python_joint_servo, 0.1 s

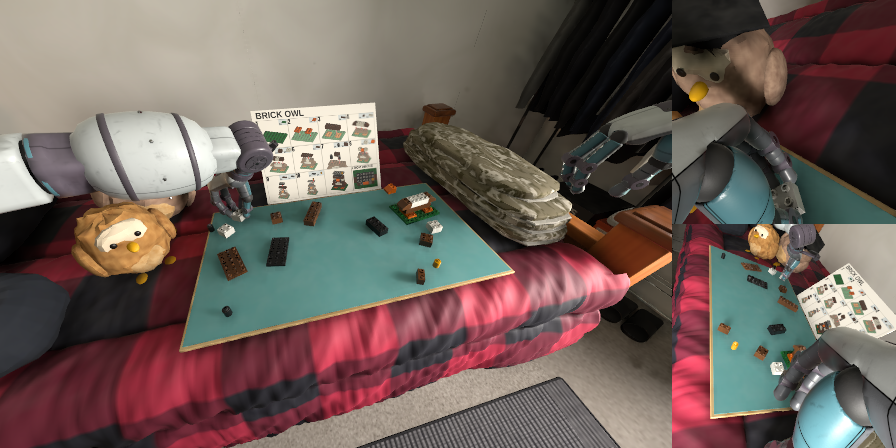R joints -9 84 66 100 119 -88 -50, 550 -578 243, -1 0 -100, 50 87 -1, 45, tips 21 25 153, 34 91 155, 9 91 155. L joints 130 35 -102 96 61 -102 125, 827 195 53, 0 0 -100, -42 -91 0, 26, tips 21 -34 153, 34 -80 155, 9 -81 154. Torso joints 272. Camera 263 -13 482, 73 -12 -68, -16 -99 0
right.servo_j([-0.150, 1.463, 1.144, 1.754, 2.073, -1.539, -0.871])
right.gripper.move(0.045)
right.move_thumb(0.021, 0.025, 0.153)
right.move_index(0.034, 0.091, 0.155)
right.move_middle(0.009, 0.091, 0.155)
left.servo_j([2.264, 0.614, -1.772, 1.674, 1.073, -1.779, 2.184])
left.gripper.move(0.026)
left.move_thumb(0.021, -0.034, 0.153)
left.move_index(0.034, -0.080, 0.155)
left.move_middle(0.009, -0.081, 0.154)
torso.move(0.272)

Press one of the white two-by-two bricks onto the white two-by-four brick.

right.servo_j([-0.150, 1.463, 1.142, 1.753, 2.073, -1.537, -0.873])
right.gripper.move(0.046)
right.move_middle(0.009, 0.092, 0.155)
left.servo_j([2.275, 0.580, -1.759, 1.680, 1.082, -1.791, 2.172])
left.gripper.move(0.011)
left.move_thumb(0.023, -0.054, 0.147)
left.move_index(0.032, -0.068, 0.152)
left.move_middle(0.009, -0.071, 0.151)
